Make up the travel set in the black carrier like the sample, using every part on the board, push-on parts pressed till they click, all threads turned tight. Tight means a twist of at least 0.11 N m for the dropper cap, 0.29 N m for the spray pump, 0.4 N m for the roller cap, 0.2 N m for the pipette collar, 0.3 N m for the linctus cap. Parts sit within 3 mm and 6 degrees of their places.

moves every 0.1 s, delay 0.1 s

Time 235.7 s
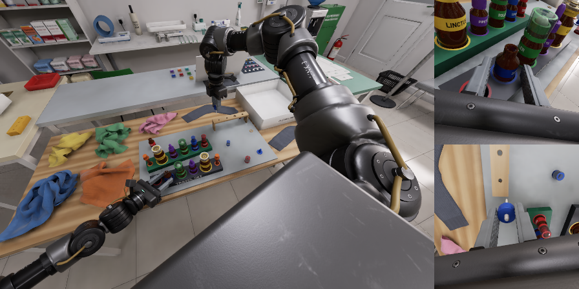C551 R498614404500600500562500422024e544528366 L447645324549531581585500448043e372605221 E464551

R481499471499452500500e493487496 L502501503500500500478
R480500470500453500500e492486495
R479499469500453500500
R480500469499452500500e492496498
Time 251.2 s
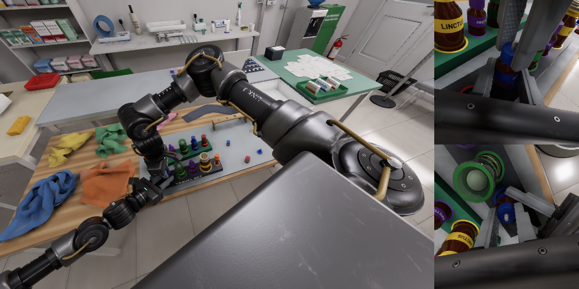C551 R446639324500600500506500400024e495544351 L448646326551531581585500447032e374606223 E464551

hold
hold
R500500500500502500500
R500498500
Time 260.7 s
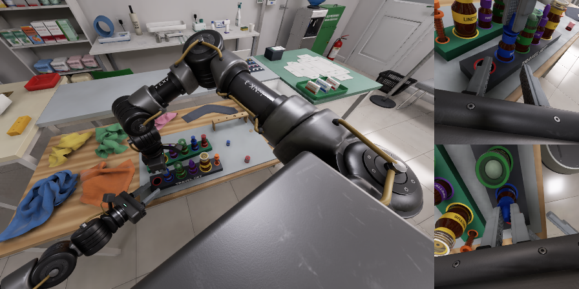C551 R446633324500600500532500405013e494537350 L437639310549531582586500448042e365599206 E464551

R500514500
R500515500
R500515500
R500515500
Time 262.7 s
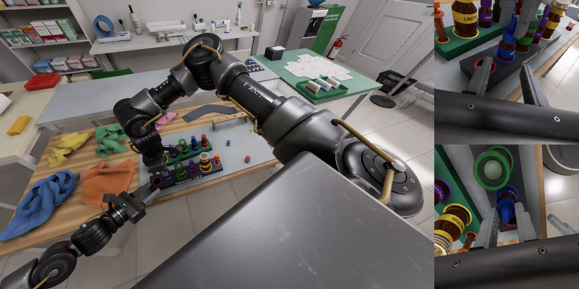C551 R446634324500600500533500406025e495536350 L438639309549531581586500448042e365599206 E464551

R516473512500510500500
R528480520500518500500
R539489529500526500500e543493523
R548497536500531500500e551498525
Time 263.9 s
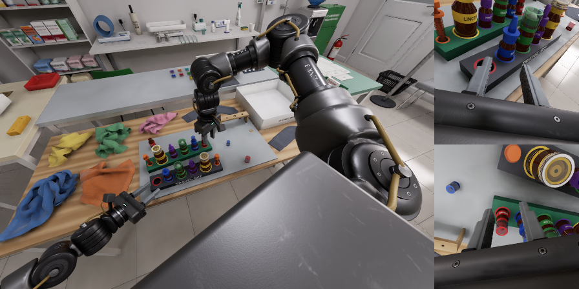C551 R497624362500600500429500430038e555531367 L437639309549531581586500448042e365599206 E464551

R546505534500531500500
R537512528500526500500
R525522518500515500500
R513529510500506499500
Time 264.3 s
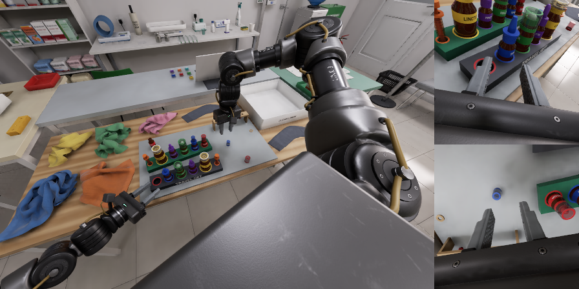C551 R512626374499600500408499461038e568534366 L437639309549531581586500448042e365599206 E464551

R504533504
R501533501
R500530500
R500523500
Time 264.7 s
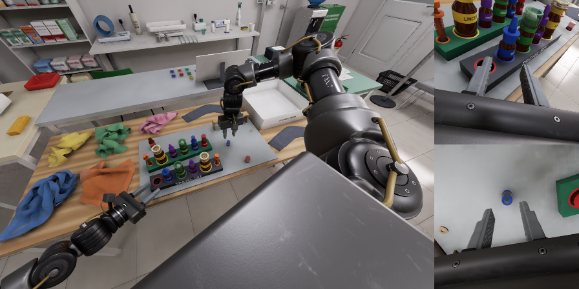C551 R516640377501600499406500466038e568543367 L438639309549531581586500448042e365599206 E464551

R500512500
hold
hold
R500499499
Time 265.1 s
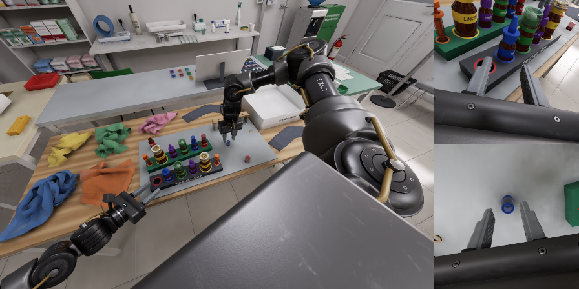C551 R516645377500600500406500466038e568545368 L437639309549531581586500448042e365599206 E464551

hold
R500503500
R499510501
R499516501
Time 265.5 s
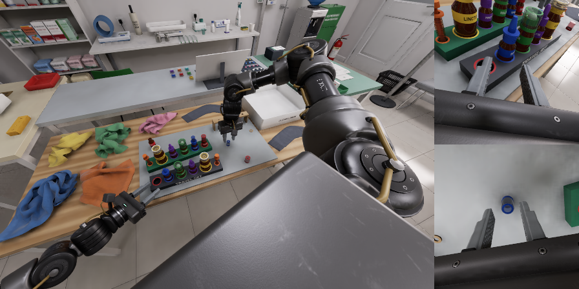C551 R516646377500600500406500466038e567546368 L437639309549531581586500448042e365599206 E464551

R499518501501500500500
R499514501
R500507500
hold
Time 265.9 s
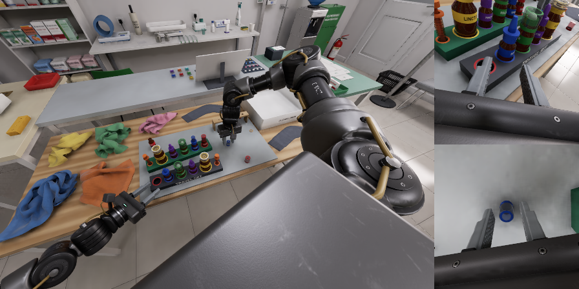C551 R515652377500600500406500466038e566549368 L438639309549531581586500448042e365599206 E464551

R500500500
R500500500500500501472
hold
R500500500
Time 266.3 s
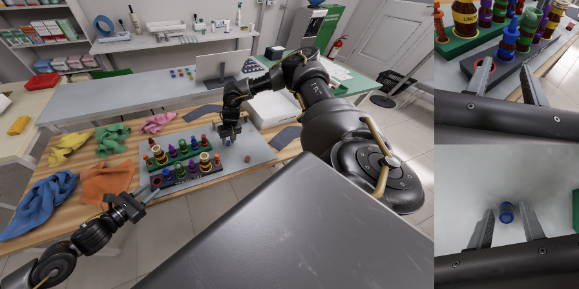C551 R515652377500600501406500466038e566550368 L438639309549531582586500448042e365599206 E464551

hold
hold
hold
hold
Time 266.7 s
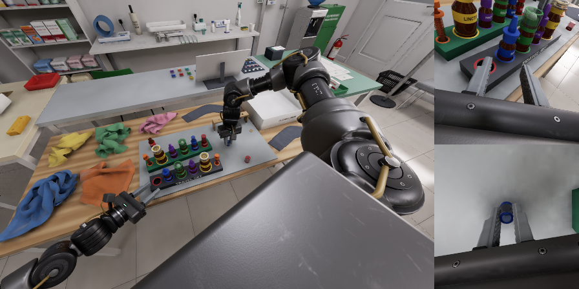C551 R515652377499600501406500466019e566550368 L438639309549531581586500448042e365599206 E464551

hold
R500488500
R500473500
R500456500
R499447499e507468496
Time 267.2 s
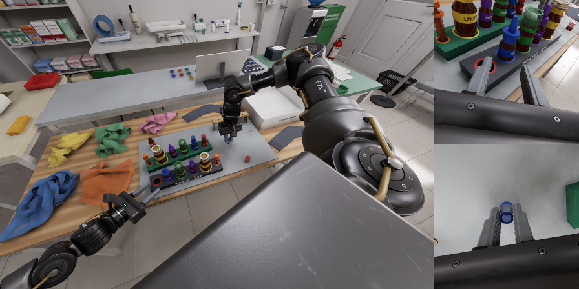C551 R515642377499600501406499466019e569545367 L437639309549531581586500448042e365599206 E464551

R497448497
R492455493500498499500
R482468486500490499500
R472482479499480499500
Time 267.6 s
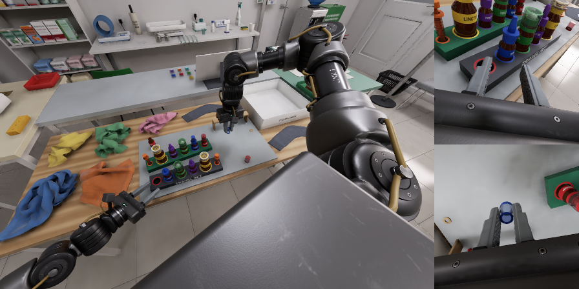C551 R512623374499600501408500460019e568533366 L437639310549531582586500448042e365599206 E464551

R462492472499473499500
R455498466500470500500e455493504
R451500463500468500500e449493502
R451500462500468500500e444494498
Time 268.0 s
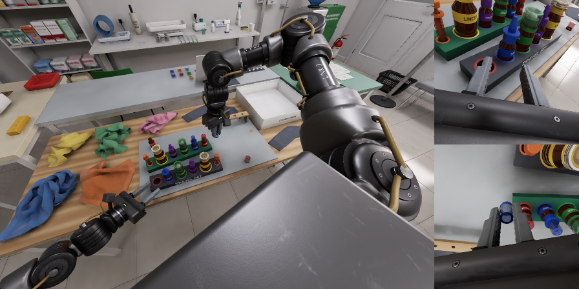C551 R495622361500600501432501427019e551531367 L437640309549531582586500448042e365599206 E464551

R450501461499468500500e443496495
R450500462500468500500e444497492
R450500463500468501500e444497488
R451500463500469501500e445496484
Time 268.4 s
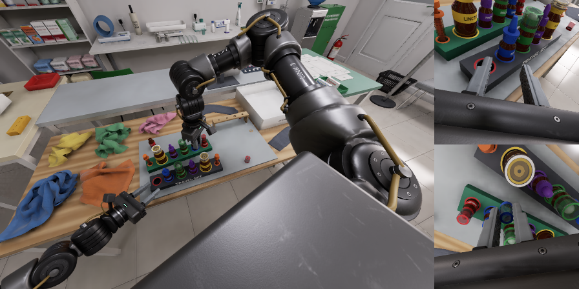C551 R474622346500600501472501404019e527529364 L438640309549531582586500448042e365599206 E464551

R451499462499469500500
R452500463500469500500
R454500465500471500500
R460501469500474500500
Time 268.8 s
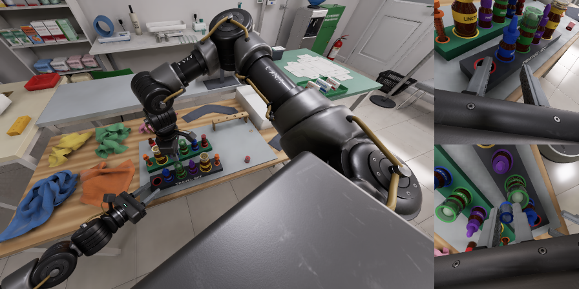C551 R457623332500600500510500401019e510528357 L438640309549531582586500448042e365599206 E464551

R472503478500482501500
R484506488500490501500
R494505496500496501500e493501495
hold
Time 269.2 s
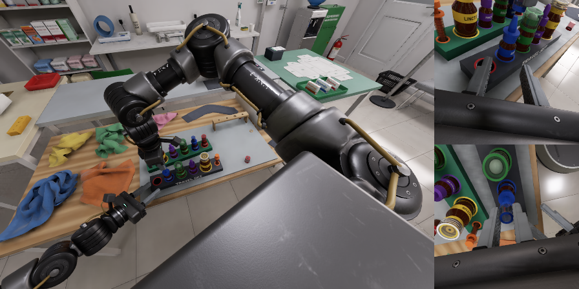C551 R446624324500600500533500406019e496530349 L438640309549531581586500448042e365599206 E464551

hold
hold
hold
R501501500
R501503500
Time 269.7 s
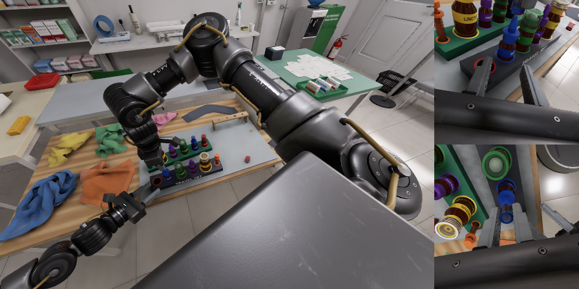C551 R446624324499600500533501405019e496529349 L438639309549531582586500448042e365599206 E464551

R500505500
R500506500
R500506500
R500506500
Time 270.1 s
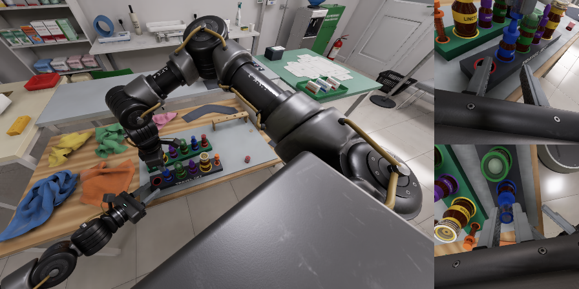C551 R446626324499600500533500405019e496531349 L438639309549531582586500448042e365599206 E464551

R500506500
R500506500
R500506500
R500506500
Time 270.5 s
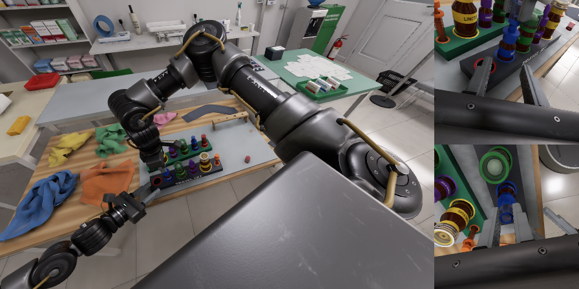C551 R446629324500600500533500405019e495532349 L438639309549531582586500448042e365599206 E464551

R500506500
R501506500
R501506500
R500506500
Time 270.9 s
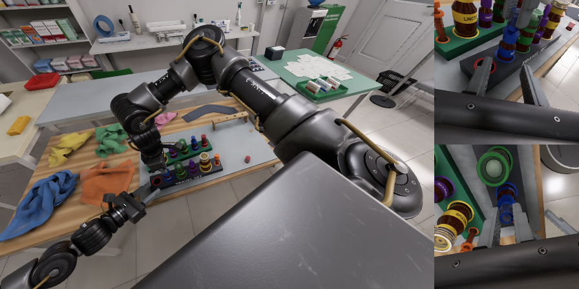C551 R446631324499600500533500405019e495534349 L438639309549531581586500448042e365599206 E464551

R500506500
R500507500
R500509500
R500511500
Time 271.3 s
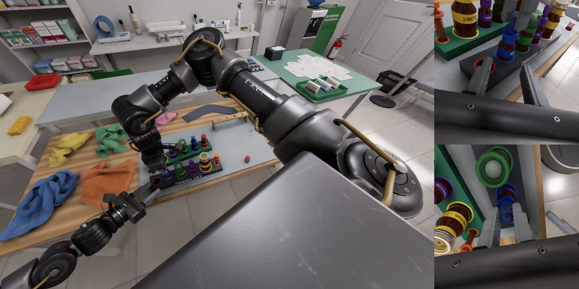C551 R446632324499600501533501405019e494536350 L437639310549531582586500448042e365599206 E464551

R500514500
R501516500
R501516500
hold
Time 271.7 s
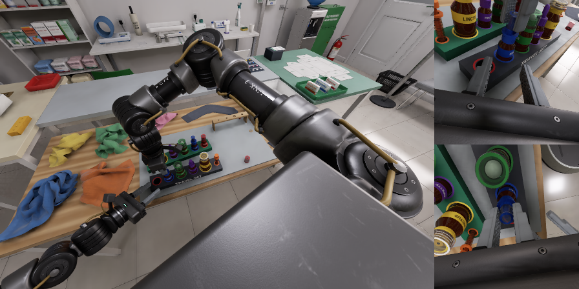C551 R446633325499600501533501405019e494536350 L437639310549531582586500448042e365599207 E464551

R499501501
R500500501
L499500501
hold
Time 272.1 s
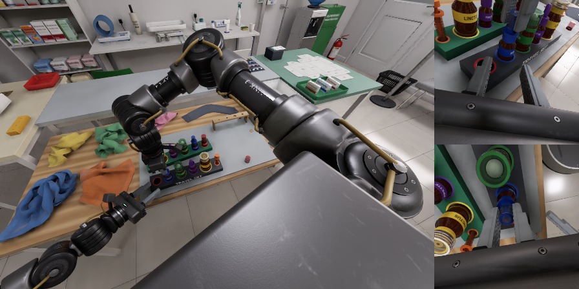C551 R446633324500600500533500405019e495536350 L438639309549531581586500448042e365599206 E464551

hold
hold
hold
R501500499500500500512
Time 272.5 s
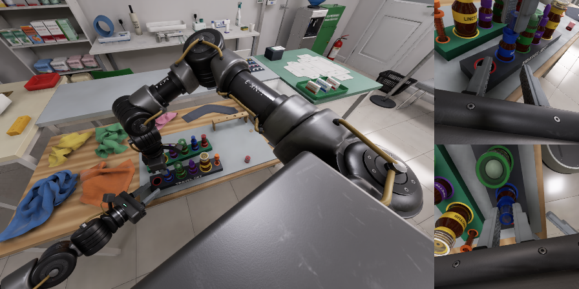C551 R446633324499600500533500405019e495536350 L437639309549531582586500448042e365599206 E464551

hold
hold
hold
R500496500 L497500499500500500497
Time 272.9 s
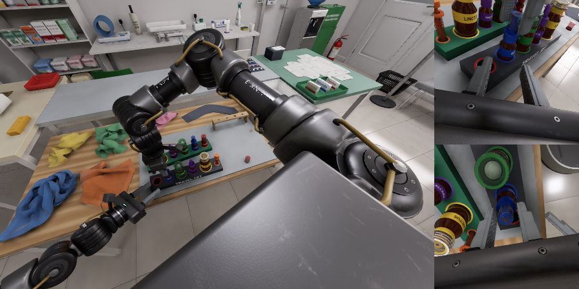C551 R446633324499600500533501405031e495536350 L437639309549531582586500448042e365599206 E464551

R499485501 L485500495
R497474504500501500516 L474500491
R492471511500504501500 L470500489
R486474522500509502500 L474500490
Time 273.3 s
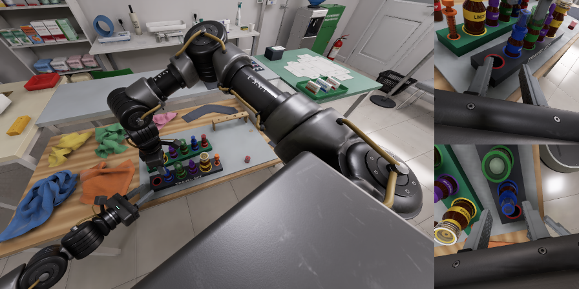C551 R445624326499600500531501405047e496531350 L429639307549531582586500448039e363595201 E464551

R479485536500515503500 L485500495
R472494547501519504500e498501499
R468500553501522505500e492506496
R466500554501523506500e490510495
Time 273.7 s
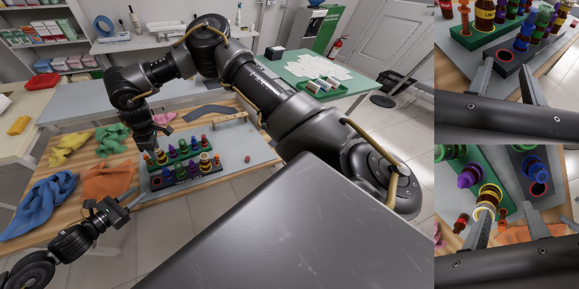C551 R434620343494600502506502400047e496530349 L425640305549531581586500448039e362593198 E464551

R466501555500523507500e485513492
R467502553500522507500e480516488
R471508547500520506500
R477515537500517505500
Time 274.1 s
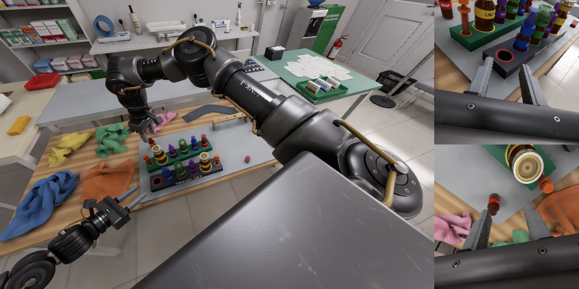C551 R421621364486599504475500403047e488537344 L425639305549531582586500448039e362593198 E464551

R484524524
R490529513501503501500
R495530505
R498525501
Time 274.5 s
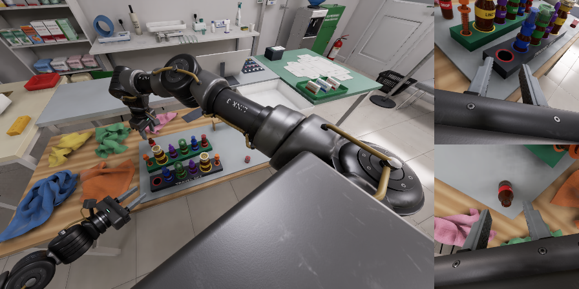C551 R416632371485599505467499406047e481548338 L425640305549531582586500448039e362593198 E464551

R500515500
R500505500
hold
hold
R498508501
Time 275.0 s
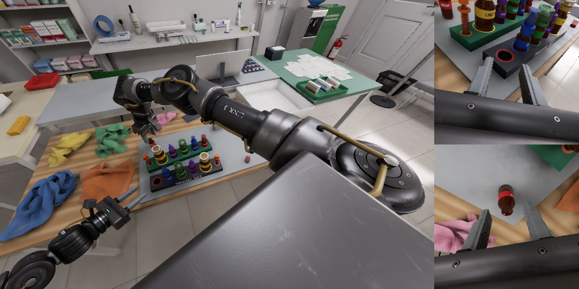C551 R416636371484599505467500406047e480551338 L425639305549531582586500448039e362594198 E464551

R497516501500501501500
R496522501
R496523502
R496522502
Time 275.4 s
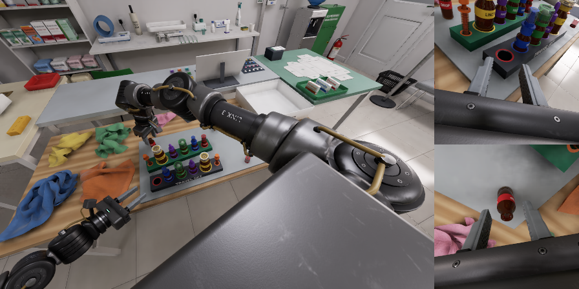C551 R415642372484599505466499406047e477559333 L425640305549531581586500448039e362594198 E464551

R496517502
R497510501
hold
hold
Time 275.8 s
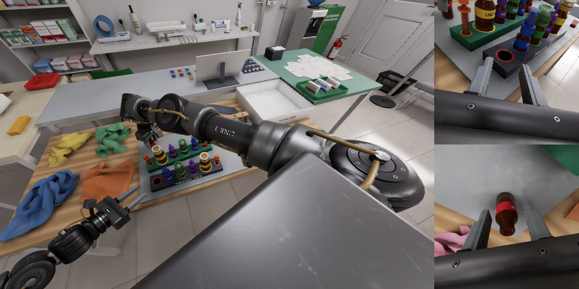C551 R414648372484599505466500406047e474565329 L425640305549531581586500448039e362594198 E464551

R501500500501500500475
hold
R500500500
hold
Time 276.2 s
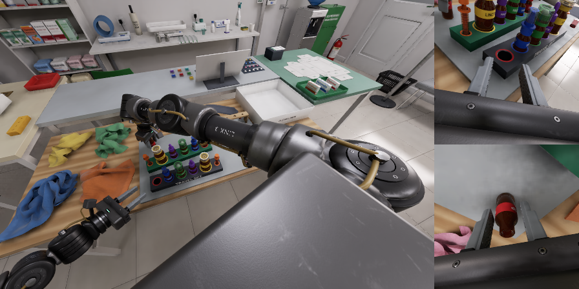C551 R414648372484598506466500406028e475565329 L425640305549531582586500448039e362594198 E464551

hold
hold
R500500500500500500493
R500500500500500500504
hold
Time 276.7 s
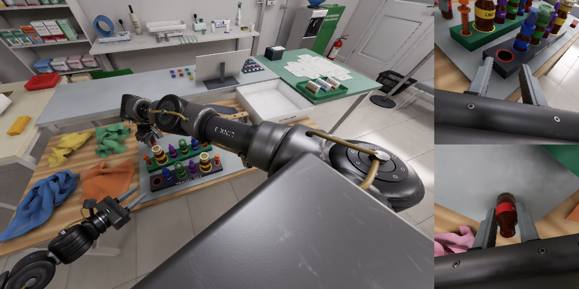C551 R414648372484598506466500406028e474565329 L425640305549531581586500448039e362594198 E464551

hold
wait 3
R500487500e505486507
R501471500e506473514
R501453501e509460517
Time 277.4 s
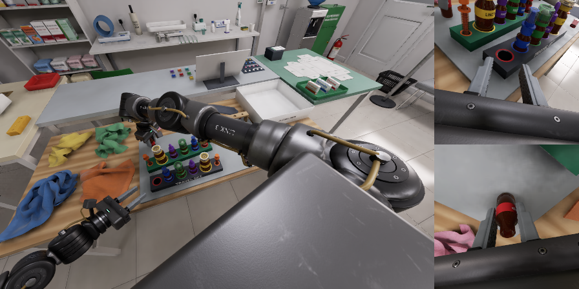C551 R414645372484598506466501406028e475563330 L425640305549531581586500448039e362594198 E464551

R501444499
R502441496
R503449492499498500500
R505465489501488498500
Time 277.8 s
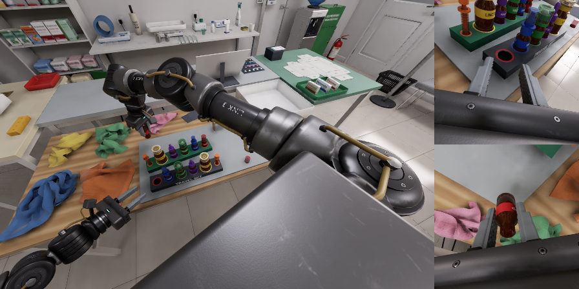C551 R414621371483598506467500406028e480542337 L425640305549531582586500448039e362594198 E464551

R506480486502476496500
R508491481503465494500
R509494477503458493500
R510497474503455493500
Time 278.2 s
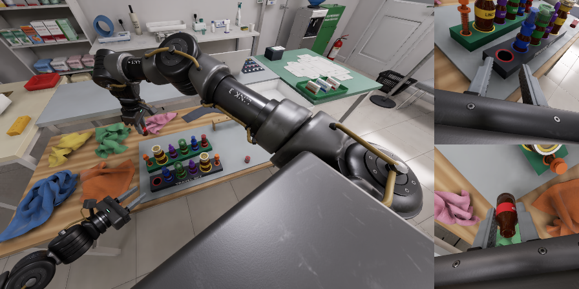C551 R417616364488599504512505401028e483534338 L425640305549531581586500448039e362594198 E464551

R511499472502454494500e504479498
R511500471501454494500e503479496
R511500472500455495500e501481495
R511500472499455495500e501487496
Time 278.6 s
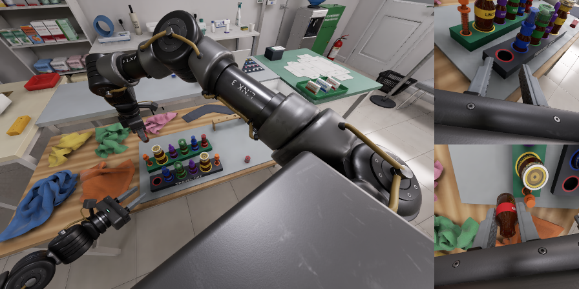C551 R422615352495600501570504429028e484525337 L425640305549531582586500448039e362594198 E464551

R511500471498454495500e500489495
R511500471497454496500e499489494
R511499471497454496500e499490494
R511499471496455497500e498492494
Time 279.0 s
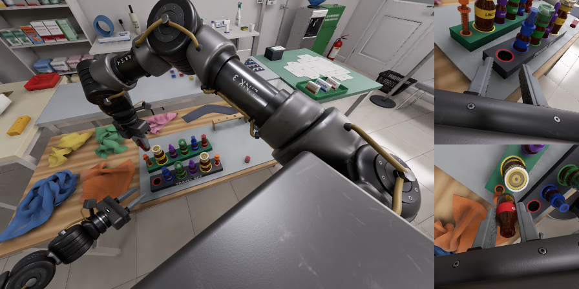C551 R426615340502600497599497487028e484521335 L425640305549531581586500448039e362594198 E464551

R511499472496454497500e497496495
R511500472495454497500e497494493
R510501472494455498500e496495493
R510503475493455498500e495497493
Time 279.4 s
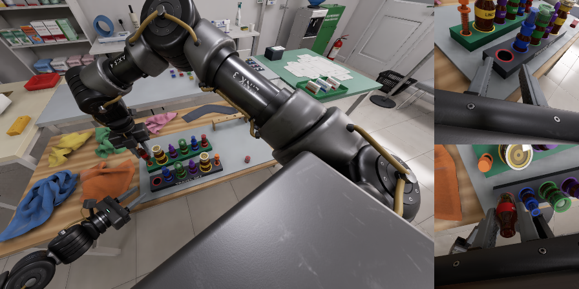C551 R431615329509599494587495550028e482518332 L425639305549531581586500448039e362593198 E464551

R509506478493457499500e495501495
R507512482494467499500e495508498
R505517485496479499500e495514501
R504525490497490500500e494518502 L500500500
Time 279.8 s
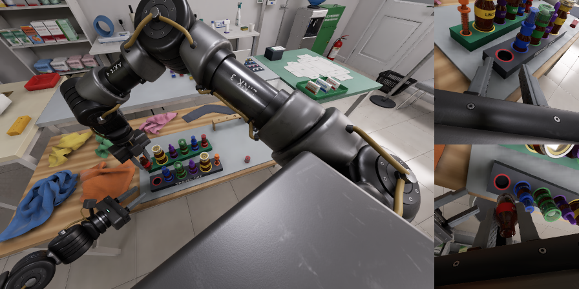C551 R434620321515599492554499584028e480521331 L425640305549531581586500448039e362594198 E464551

R502531495e495525505
R501534498e495531506
R500533500e495532505
R500530500501500500500e495528502
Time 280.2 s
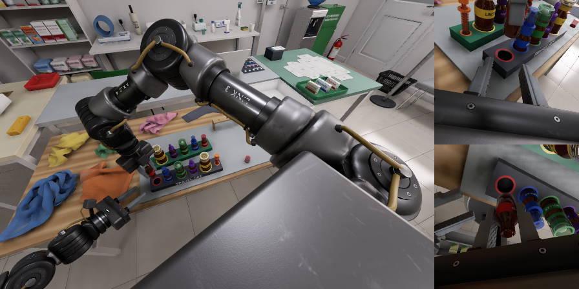C551 R434633320515598490552501586028e478532333 L425640305549531581586500448039e362593198 E464551

R500526500e497527503
R500515500
R501506500
hold
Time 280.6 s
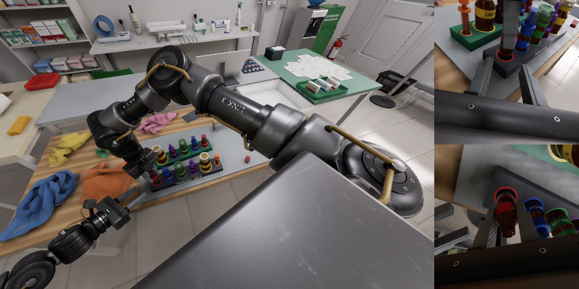C551 R434640320515599491551500586028e477540334 L425640305549531582586500448039e362594198 E464551

hold
hold
R500501500
R500503500
R500505500
